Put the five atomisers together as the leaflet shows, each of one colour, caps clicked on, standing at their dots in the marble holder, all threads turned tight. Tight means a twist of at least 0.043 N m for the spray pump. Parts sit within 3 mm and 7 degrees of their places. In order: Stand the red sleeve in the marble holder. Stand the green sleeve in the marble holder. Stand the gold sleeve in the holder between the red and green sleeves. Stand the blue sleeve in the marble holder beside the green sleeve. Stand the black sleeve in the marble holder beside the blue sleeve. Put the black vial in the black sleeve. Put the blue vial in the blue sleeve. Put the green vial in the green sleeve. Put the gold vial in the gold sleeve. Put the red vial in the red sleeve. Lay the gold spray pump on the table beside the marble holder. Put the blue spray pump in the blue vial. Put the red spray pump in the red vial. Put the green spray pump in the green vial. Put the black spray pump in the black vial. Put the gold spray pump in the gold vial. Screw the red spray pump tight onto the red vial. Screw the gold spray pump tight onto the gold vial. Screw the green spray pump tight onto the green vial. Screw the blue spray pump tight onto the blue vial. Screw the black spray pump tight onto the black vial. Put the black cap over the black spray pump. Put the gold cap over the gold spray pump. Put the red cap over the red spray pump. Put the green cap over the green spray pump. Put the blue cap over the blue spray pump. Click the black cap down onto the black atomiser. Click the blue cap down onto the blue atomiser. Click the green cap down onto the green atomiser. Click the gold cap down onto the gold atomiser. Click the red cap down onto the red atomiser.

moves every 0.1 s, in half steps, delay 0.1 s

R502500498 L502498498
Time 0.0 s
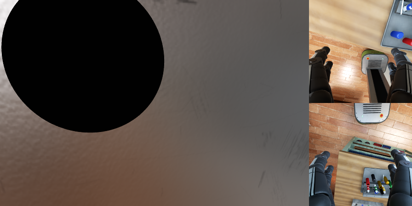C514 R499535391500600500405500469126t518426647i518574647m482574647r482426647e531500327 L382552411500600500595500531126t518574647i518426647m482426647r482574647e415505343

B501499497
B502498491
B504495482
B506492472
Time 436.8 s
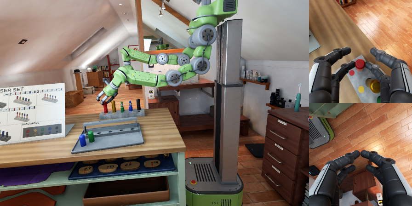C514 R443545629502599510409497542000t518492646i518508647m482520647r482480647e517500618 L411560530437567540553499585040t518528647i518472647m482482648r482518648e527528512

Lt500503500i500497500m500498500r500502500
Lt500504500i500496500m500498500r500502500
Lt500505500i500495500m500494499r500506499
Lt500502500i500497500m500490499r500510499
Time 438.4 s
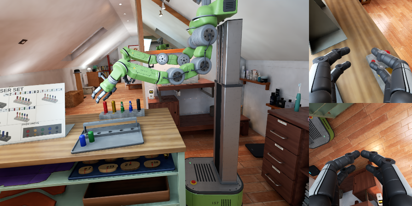C514 R443545629502599510409497542000t518492646i518508647m482520647r482480647e517500618 L413550502432569527536499593045t518530647i518470647m482470647r482530647e528524505

L511512374498470498500
L511512376498470500500
L511512376498470502500
L511512382498472502500
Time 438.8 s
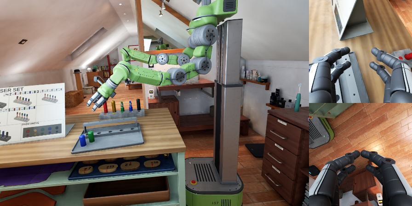C514 R443545629502599510409497542000t518492646i518508647m482520647r482480647e517500618 L414553474429569511514499599045t518530647i518470647m482470647r482530647e529524498

L511514388498474502500
L509516398498476502500
L508518410498480502500
L508524424498484504500
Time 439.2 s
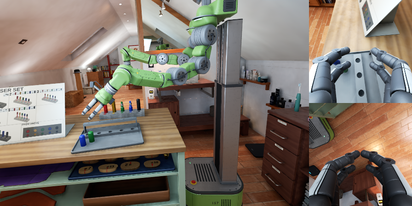C514 R443545629502599510409497542000t518492646i518508647m482520647r482480647e517500618 L416557449427568498496499600045t518530647i518470647m482470647r482530647e528523491

L506530440498486504500
L505536462498490502500
L504536482498494500500
L504524496500496500500
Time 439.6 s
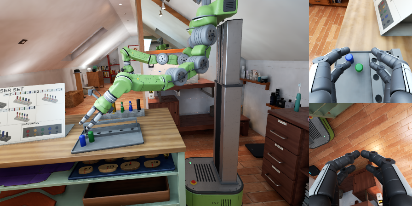C514 R443545629502599510409497542000t518492646i518508647m482520647r482480647e517500618 L416565437427567491487500599045t518530647i518470647m482470647r482530647e527523486

hold
L502498502
hold
Lt500497500i500503500m500504500r500496500
Lt500494500i500505500m500505500r500495500
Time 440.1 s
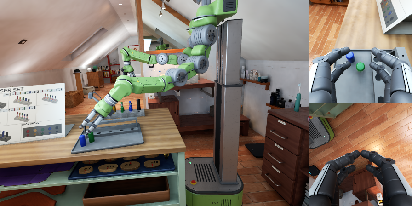C514 R443545629502599510409497542000t518492646i518508647m482520647r482480647e517500618 L417567436427567490486499599045t518530647i518470647m482470647r482530647e527524486

Lt500495500i500505500
Lt500496499i500505499m500506498r500494498
Lt500499500i500502500m500501500r500499500
hold
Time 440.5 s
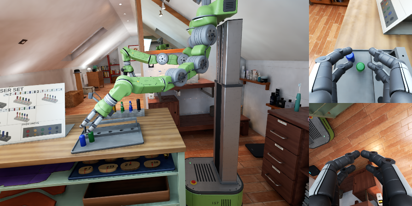C514 R443545629502599510409497542000t518492646i518508647m482520647r482480647e517500618 L416567436427567490486499599033t518524646i518475646m482476646r482524646e527524486

hold
Lr500501500
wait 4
L502496504
hold
hold
hold
L504510502498500500500
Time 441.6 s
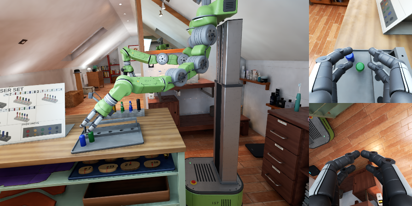C514 R443545629502599510409497542000t518492646i518508647m482520647r482480647e517500618 L416567437427567490486499599033t518525647i518475646m482475647r482525647e527524486

L506524504
L506528504
L504522502
L502512502
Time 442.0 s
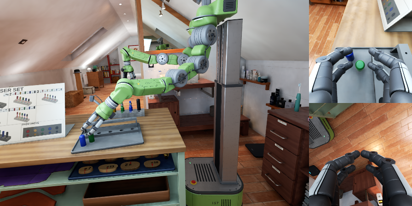C514 R443545629502599510409497542000t518492646i518508647m482520647r482480647e517500618 L417572437427567490486500599033t518525647i518475646m482475647r482525647e528525486

hold
hold
hold
Lm500506501r500494501
Lm500508500r500493500
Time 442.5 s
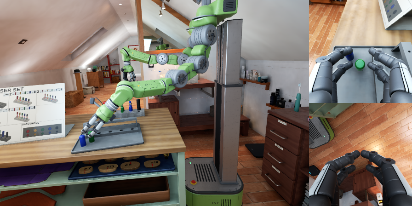C514 R443545629502599510409497542000t518492646i518508647m482520647r482480647e517500618 L417573437427567489486500599033t518525647i518475646m482475647r482524647e528525486

Lm500508500r500492500
Lm500509499r500491499
Lm500510498r500491499
Lr500491498
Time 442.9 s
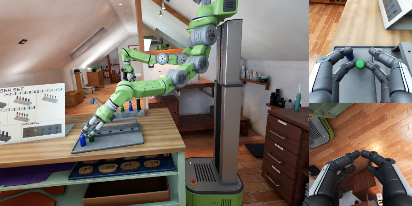C514 R443545629502599510409497542000t518492646i518508647m482520647r482480647e517500618 L417573437427567489486500599033t518525647i518475646m482482648r482518647e528525486

Lr500491498
Lr500490497
Lm500509497
hold
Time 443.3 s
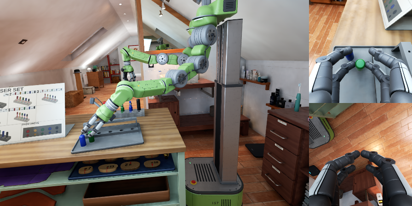C514 R443545629502599510409497542000t518492646i518508647m482520647r482480647e517500618 L417573437427567489486500599033t518525647i518475646m482482648r482518648e528525486

hold
L502478502
L502458504
L504444516498504500500
